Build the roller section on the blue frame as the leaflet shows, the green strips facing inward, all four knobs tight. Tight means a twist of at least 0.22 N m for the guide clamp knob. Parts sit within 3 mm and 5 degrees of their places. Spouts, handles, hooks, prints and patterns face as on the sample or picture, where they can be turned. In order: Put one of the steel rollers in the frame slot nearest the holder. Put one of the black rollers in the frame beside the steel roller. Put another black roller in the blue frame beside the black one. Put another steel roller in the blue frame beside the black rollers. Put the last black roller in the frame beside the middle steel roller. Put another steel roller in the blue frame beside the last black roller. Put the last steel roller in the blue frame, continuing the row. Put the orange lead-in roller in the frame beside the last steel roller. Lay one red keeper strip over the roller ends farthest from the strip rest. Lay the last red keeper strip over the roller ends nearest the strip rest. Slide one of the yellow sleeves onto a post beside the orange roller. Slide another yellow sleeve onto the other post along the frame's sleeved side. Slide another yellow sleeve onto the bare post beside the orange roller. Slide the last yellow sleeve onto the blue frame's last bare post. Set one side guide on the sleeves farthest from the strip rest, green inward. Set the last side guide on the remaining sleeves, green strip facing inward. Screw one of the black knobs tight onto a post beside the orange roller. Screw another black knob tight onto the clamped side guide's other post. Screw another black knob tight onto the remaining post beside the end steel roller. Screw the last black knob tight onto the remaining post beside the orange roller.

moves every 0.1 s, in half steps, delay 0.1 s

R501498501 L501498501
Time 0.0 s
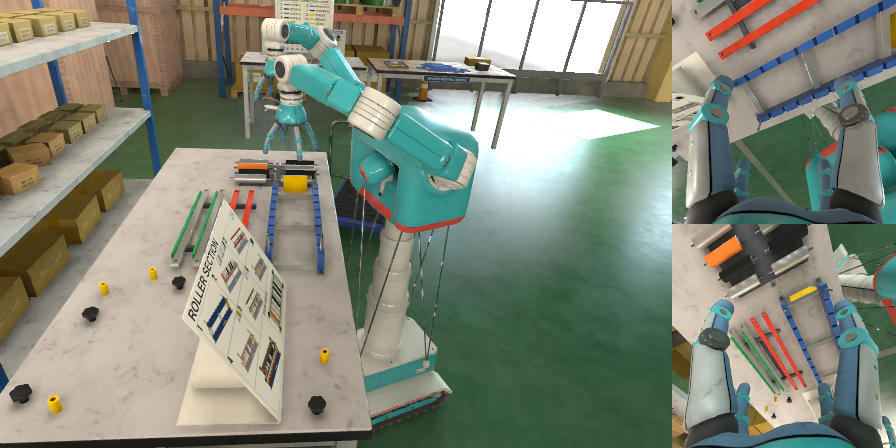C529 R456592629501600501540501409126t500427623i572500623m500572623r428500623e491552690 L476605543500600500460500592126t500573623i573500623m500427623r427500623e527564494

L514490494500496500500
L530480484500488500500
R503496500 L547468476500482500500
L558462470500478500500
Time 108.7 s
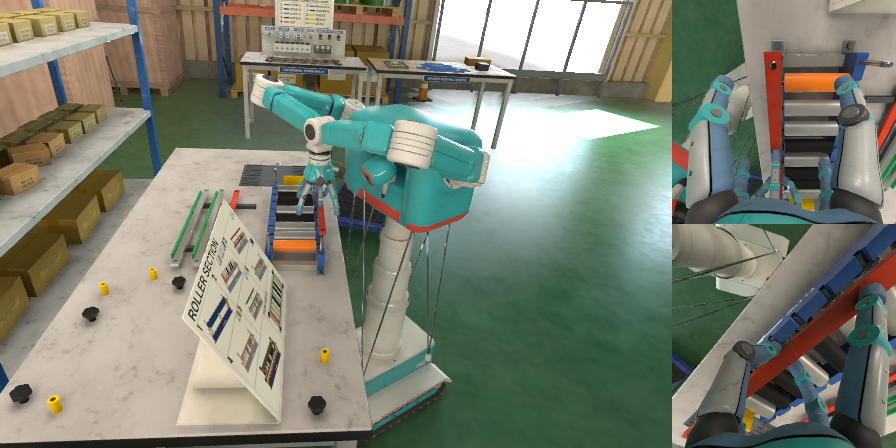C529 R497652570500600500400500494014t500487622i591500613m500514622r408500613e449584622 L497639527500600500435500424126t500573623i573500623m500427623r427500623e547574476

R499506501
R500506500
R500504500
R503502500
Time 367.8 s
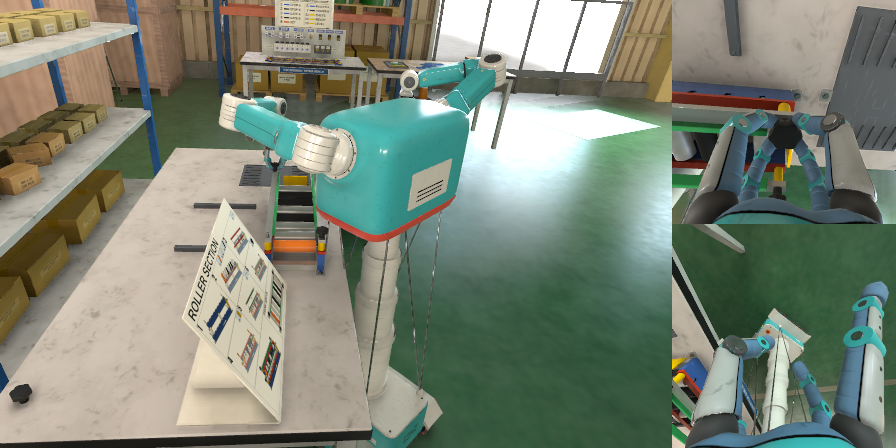C529 R574630664500600500563500423032t500477623i592500612m500523623r406500611e643561648 L454651623500600501425500566027t500521622i519500623m500481623r479500623e438584553

L501500501500608500500i474496485m498522488r525496486
L501500501500610500500i474496485m498522488r525496486
L503500500501610501500i474496485m498522488r525496486
L503500500503608500500i474496485m498522488r524496486
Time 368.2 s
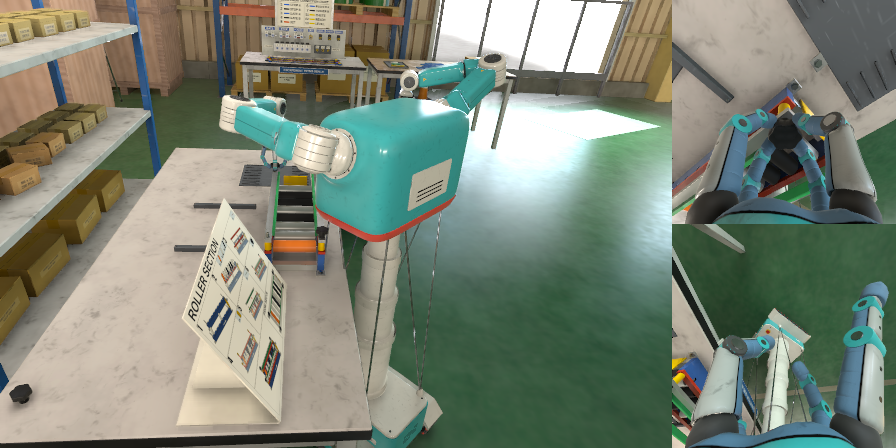C529 R574630664500600500563500423032t500477623i592500612m500523623r406500611e643561648 L454651623501600500495500600027t500521622i519500623m500481623r479500623e438586553

L503500500501608499500i474496485m498522488r524496486
L503500500500608500500i474496485m498522488r524496486
L504500499501610501500i474496485m498522488r524496486
L504500499501610501500t500484493i474496485m498522489r524496487
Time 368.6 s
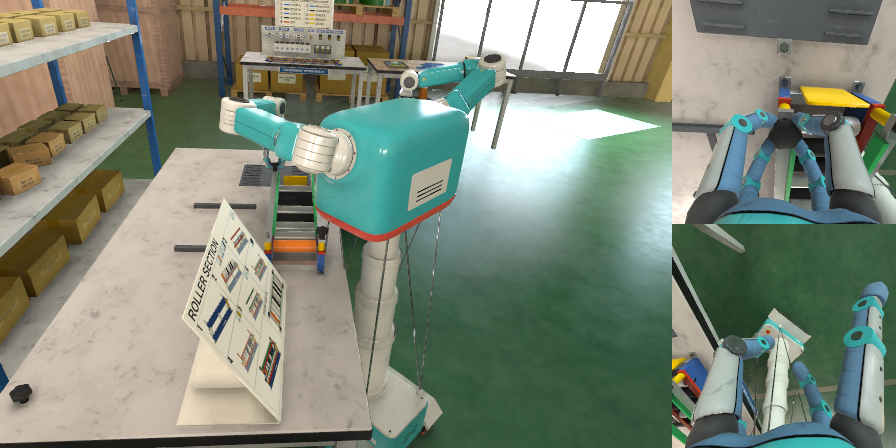C529 R574630664500600500563500423032t500477623i592500612m500523623r406500611e643561648 L454651623501600501568499573027t500521622i519500623m500481623r479500622e438587553

L504500499501608501500i474496485m498522489r524496487
L503500497500608500500i474496485m498522489r524496487
L503500497500608500500i474496485m498522488r524496487
L503500497500608500500i474496485m498522488r524496487
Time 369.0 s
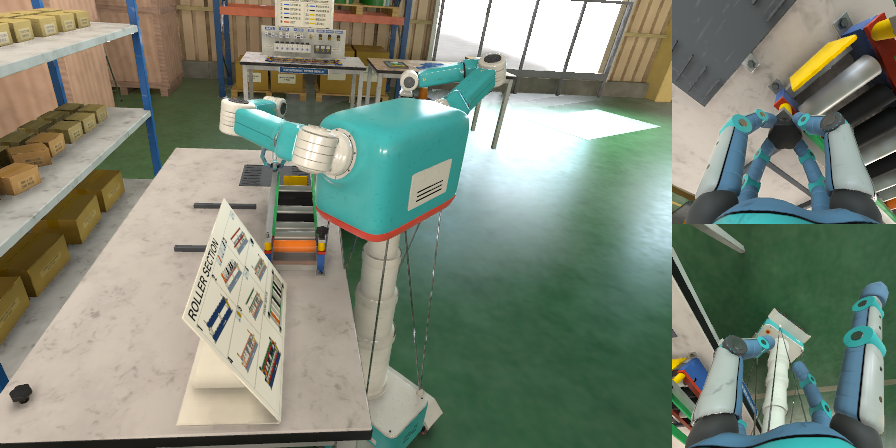C529 R574630664500600500563500423032t500477623i592500612m500523623r406500611e643561648 L454651623500600501599500512027t500521623i519500623m500481623r479500622e438588553

L503500497501602501500i474496485m498522488r524495487
L503500497500566500500i474496485m498522488r524495487
L501500496500526500500i474495485m498523488r524495487
Li474495485m498523488r524495487
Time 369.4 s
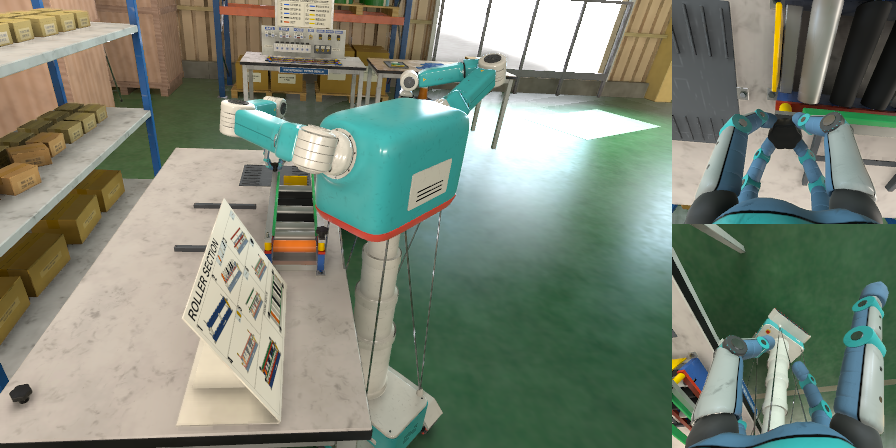C529 R574630664500600500563500423032t500477623i592500612m500523623r406500611e643561648 L454651623500600501582500442027t500521623i519500623m500481623r479500622e438588553

Li474495485m498522488r524495487
Lt500488495i480498490m499517492r519498491
L501498496500496500500t500496499i493499498m499506498r507499498
L501496496t500501500i501500500m500499500r499500500
L501494496500494500500t500502500i502500500m500498500r498500500
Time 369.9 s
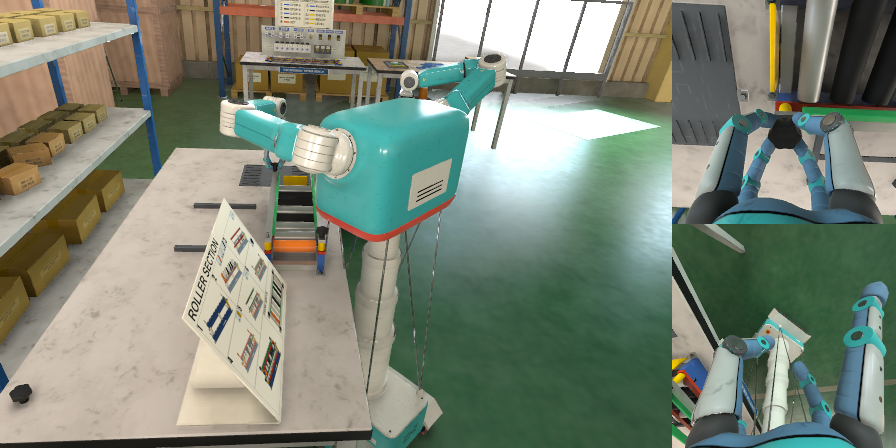C529 R574630664500600500563500423032t500477623i592500612m500523623r406500611e643561648 L454651623501600501579500439028t500522623i520500623m500480623r479500623e438588553

L501494496499486499500t500503500i502500500m500497500r497500500
L501494499499450499500t500504499i502500499m500497499r497500499
L501496499500412500500t500502500i502500499r498500500
L501498499500394500500
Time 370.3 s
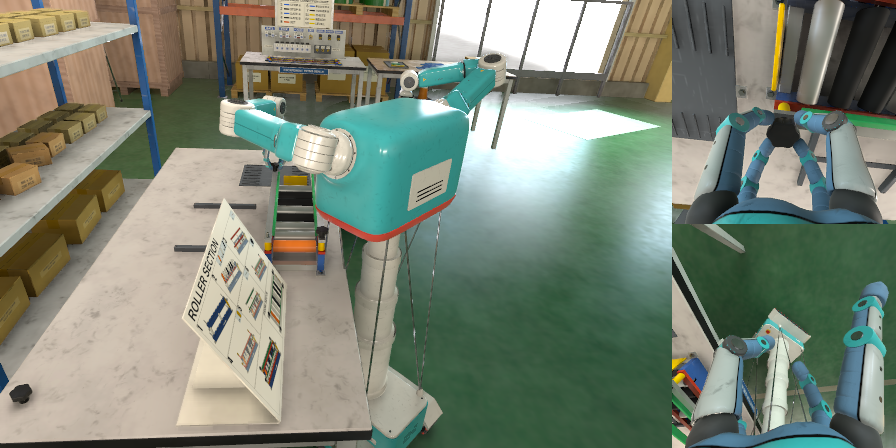C529 R574630664500600500563500423032t500477623i592500612m500523623r406500611e643561648 L454650623501600501588499452035t500525623i523500624m500477623r476500623e438588553

L501498499499390499500i501500500
L500496500499388499500i502500500m500498500r499500500
L500496500499390499500t500501500
L501498499500390500500i502500500r499500500
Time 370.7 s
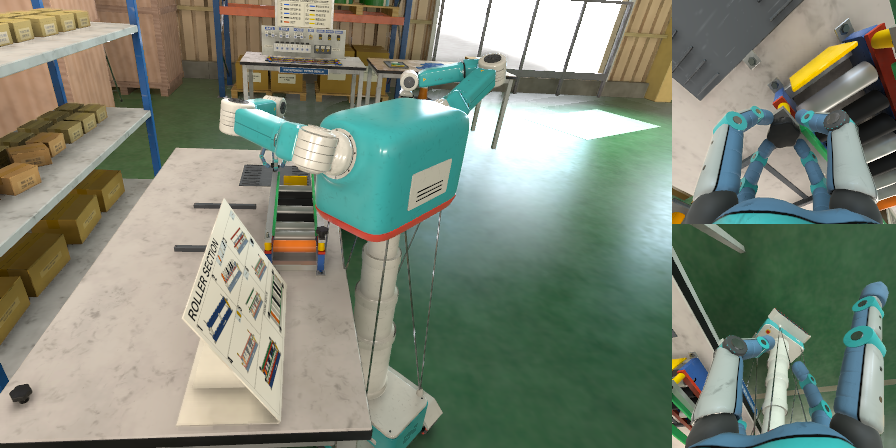C529 R574630664500600500563500423032t500477623i592500612m500523623r406500611e643561648 L454650623501600501595499530037t500526623i525500623m500475623r475500623e438587553

L501498499500390500500
L501496499499388499500
L501496499499388499500e501488501
L501498499500390500500
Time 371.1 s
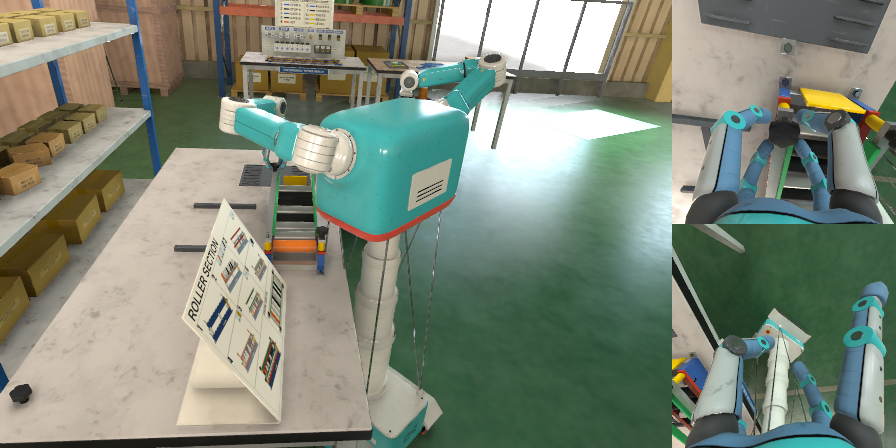C529 R574630664500600500563500423032t500477623i592500612m500523623r406500611e643561648 L454650623501600501544499590039t500527623i527500623m500474623r474500623e438587553

L500496500500390500500
L501498499499388499500
L501498499499388499500
L501498499499390499500
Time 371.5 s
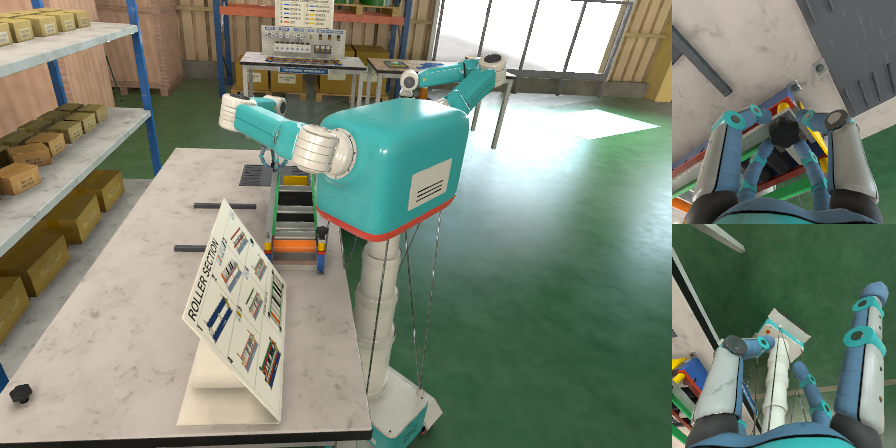C529 R574630664500600500563500423032t500477623i592500612m500523623r406500611e643561648 L454650623501600501474499597039t500527623i527500623m500474623r474500623e438584553

L501496499500390500500
L500496500500390500500
L501498499499390499500
L501498499499388499500
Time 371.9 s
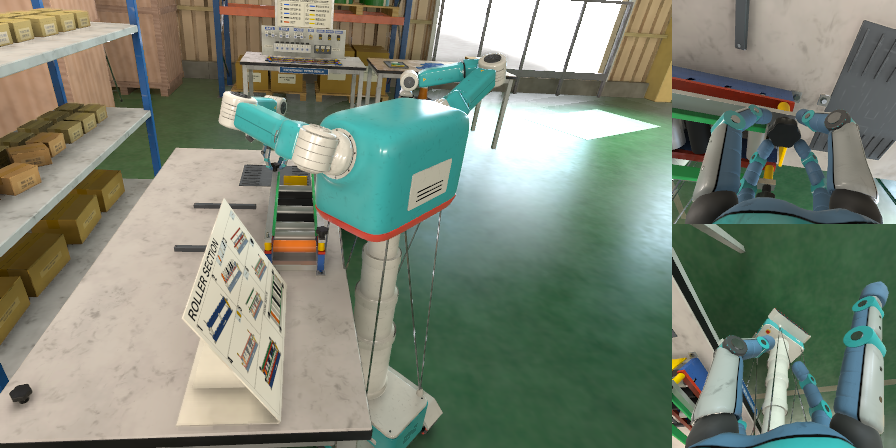C529 R574630664500600500563500423032t500477623i592500612m500523623r406500611e643561648 L454650623500600501412500547039t500527623i527500623m500474623r474500623e438583553

L501498499499388499500t500496500i496500500m500503500r503500500
L501496499500390500500t500495500i495500500m500504500r504500500
L501496499500398500500t500495500
L501496501500438500500t500495500i495500500m500504500r504500500
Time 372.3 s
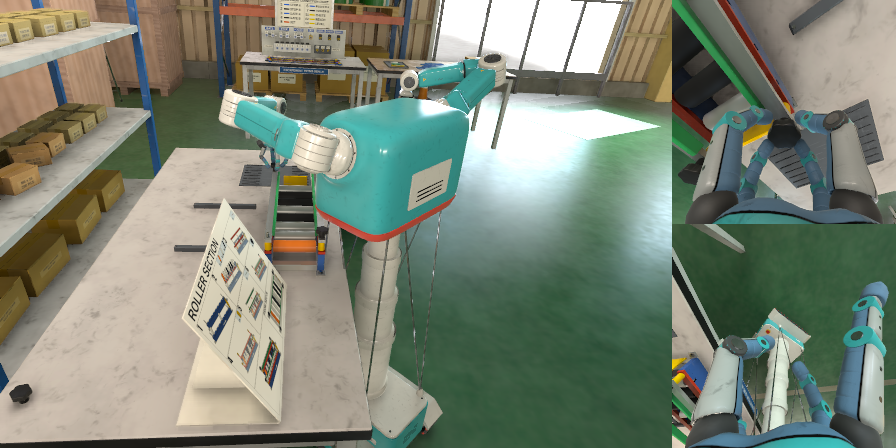C529 R574630664500600500563500423032t500477623i592500612m500523623r406500611e643561648 L454651623500600501409501459035t500524623i524500623m500475623r476500623e439582554

L500498500500490500500t500500499i496500500m500504500r499500500
L501498499500546500500t500496498i494500497m500505498r505500498
L501498499500588500500t500489495i485500493m500513494r514500494
L500498500501608501500t500483492i478500488m500521489r523500489
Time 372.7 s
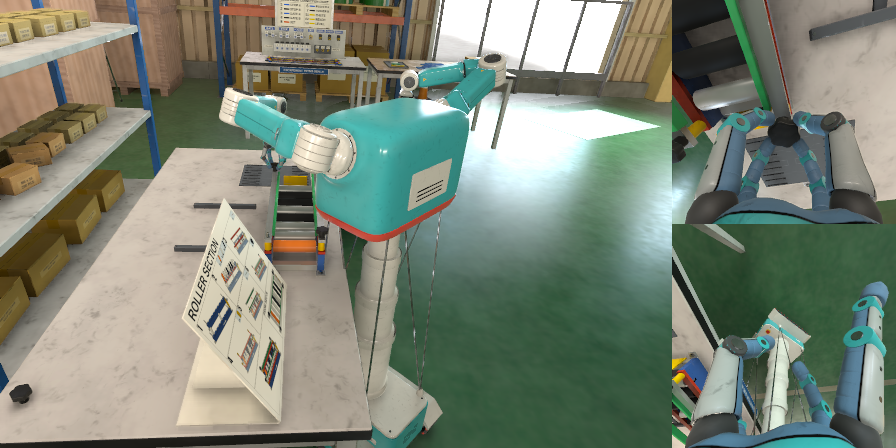C529 R574630664500600500563500423032t500477623i592500612m500523623r406500611e643561648 L454650623500600501419501441032t500523623i522500624m500477623r477500623e439581554

L500498500501612501500t500483492i478500488m500522488r523500488
L501496499501610501500t500489495i485500493m500514493r515500493
L501496499501610501500
L501496499500612500500
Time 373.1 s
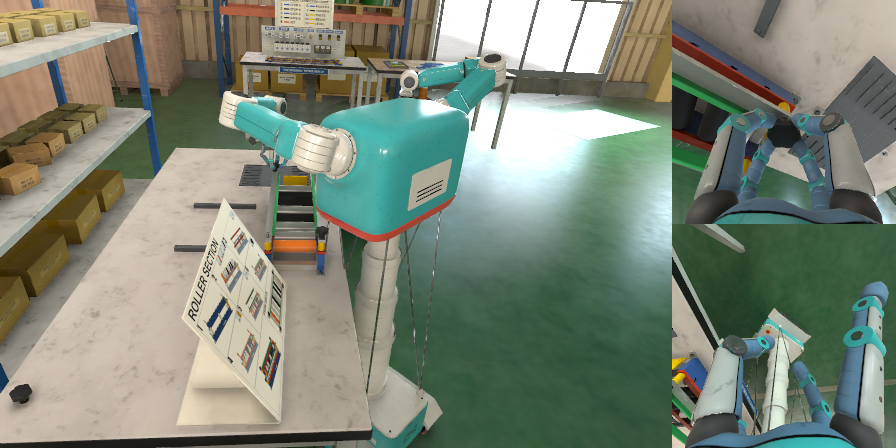C529 R574630664500600500563500423032t500477623i592500612m500523623r406500611e643561648 L454651623500600501403500524028t500520622i520500622m500479622r479500622e438583553

L501496499500612500500
L501496499501610501500
L501496499501610501500
L501496499501612501500
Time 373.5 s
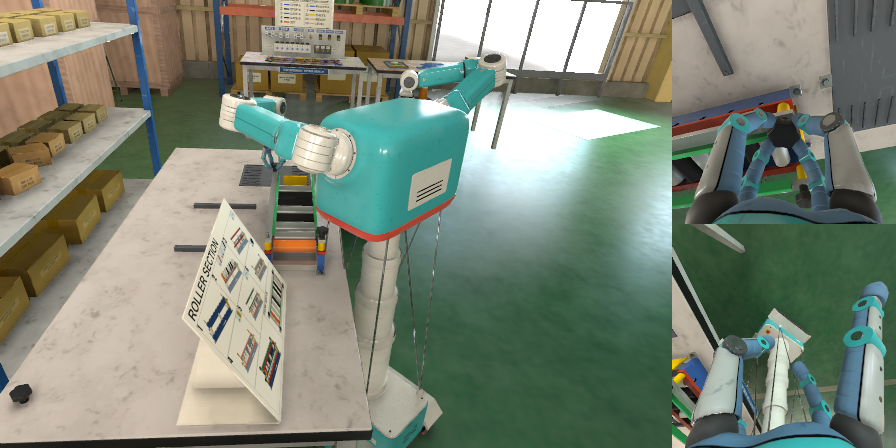C529 R574630664500600500563500423032t500477623i592500612m500523623r406500611e643561648 L454651623501600501451500587028t500521622i520500622m500479622r479500622e438585553

L501496499501612501500
L501496499501612501500
L501496499501610501500
L501496499501610501500
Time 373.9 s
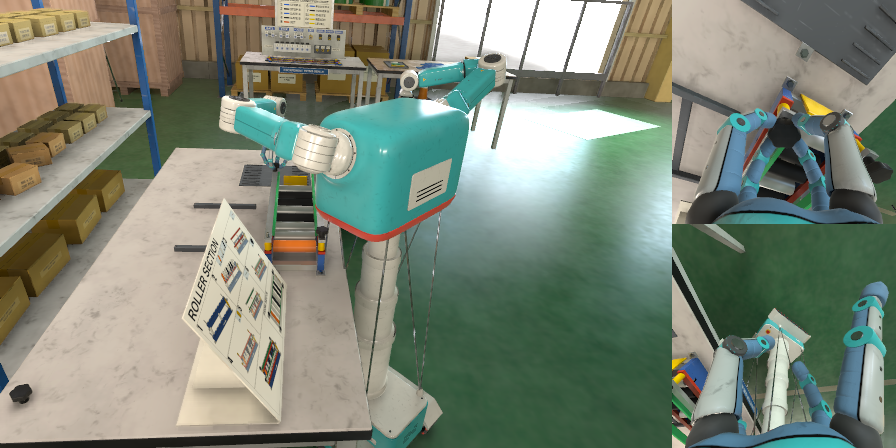C529 R574630664500600500563500423032t500477623i592500612m500523623r406500611e643561648 L454651623501600501530499595028t500521622i520500622m500479622r479500622e438586553

L503496497501612501500
L503496497501612501500
L501496499500612500500
L501496499501610501500t500487494i482500491m500517492r517500492
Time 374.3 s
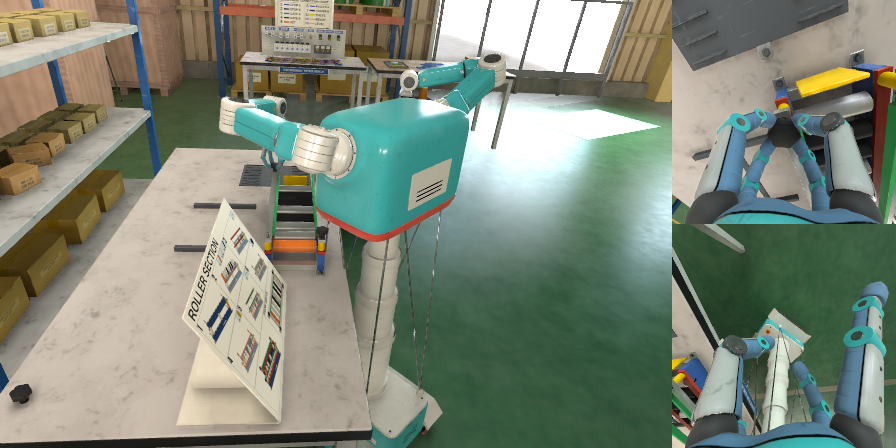C529 R574630664500600500563500423032t500477623i592500612m500523623r406500611e643561648 L454651623501600501590499543028t500521622i520500622m500479622r479500622e438587553

L501496499501610501500t500489495i485501493m500514494r515501493
L500496497501612501500
L500496497501604501500
L500496497501566501500i485501493
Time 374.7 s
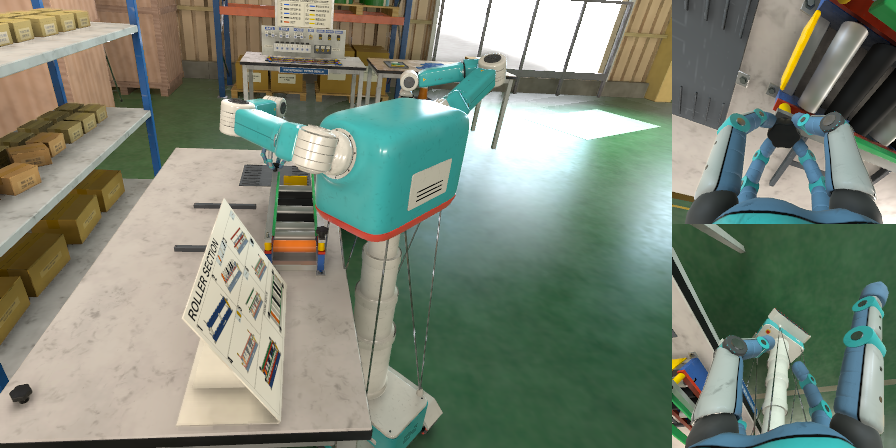C529 R574630664500600500563500423032t500477623i592500612m500523623r406500611e643561648 L454651623501600501593500464028t500521622i520500622m500479622r479500622e438588553

hold
L501496499500504500500t500488495i483501492m500516493r516501493
Lt500487493i481501490m500518491r518501491
Lt500488495i483501492m500516493r516501493
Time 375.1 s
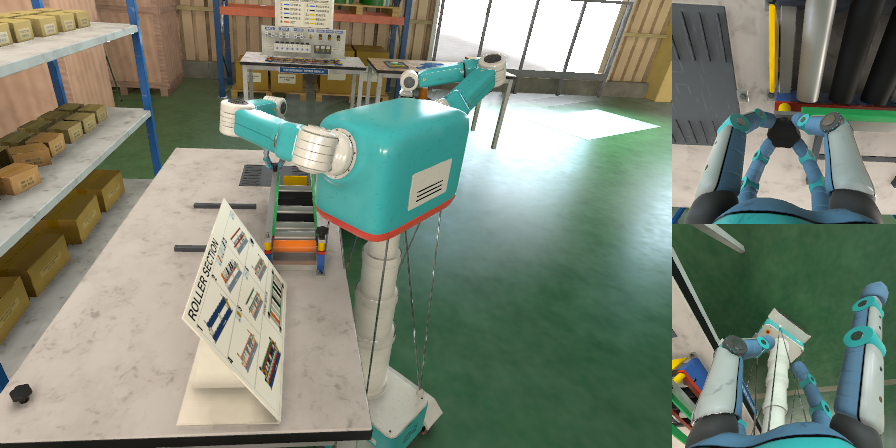C529 R574630664500600500563500423032t500477623i592500612m500523623r406500611e643561648 L454651623501600501579500438028t500521623i520500622m500479622r479500622e438588553

Lt500489496i485501493m500514494r515501494
Li485501493r515501494
L500494497t500489495i485501493
hold
Lt500488494i483501492m500516493r516501492
Lt500489495i484501493m500515494r515501493
Li483501492m500516493r516501493
Lt500487493i481501490m500518491r518501491
L501494499500498500500t500493497i490500496m500510496r510500496
Lt500499500i499500500m500500501r501500500
L500496497500496500500t500501500i502500500m500498500r498500500
L500496497500496500500t500503500i503500500m500497500r497500500
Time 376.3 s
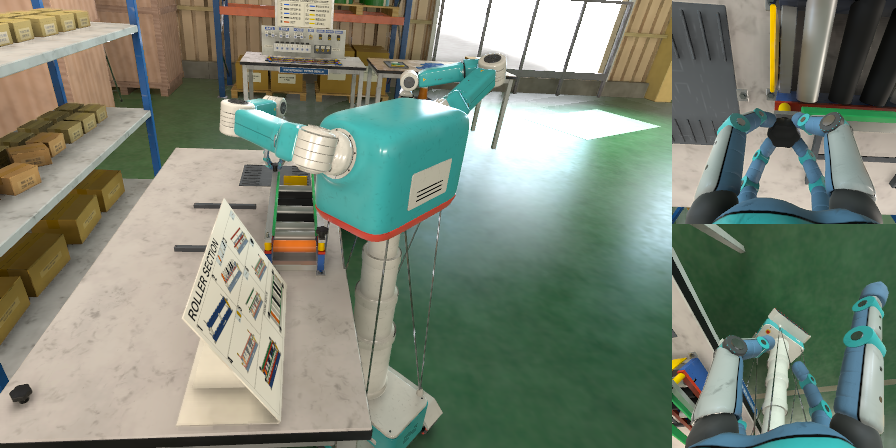C529 R574630664500600500563500423032t500477623i592500612m500523623r406500611e643561648 L454651623501600501579500439029t500521623i521500623m500479623r478500623e438588553

L501498499500472500500t500503499i503500499m500497499r497500499
L501498499500430500500
L501498499499400499500m500499500r499500500
L501498499499390499500t500502500i502500500m500499500
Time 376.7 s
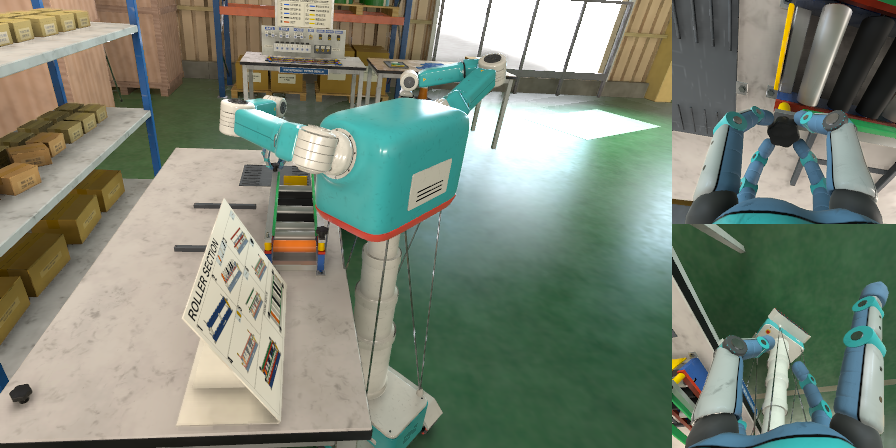C529 R574630664500600500563500423032t500477623i592500612m500523623r406500611e643561648 L454650623500600501592500461035t500524623i524500623m500475622r476500622e438588553

L501498499500390500500r499500501
L501498499500390500500m500499501r499500501
L501496499499390499500t500501501i501500501r499500501
L501496499499388499500
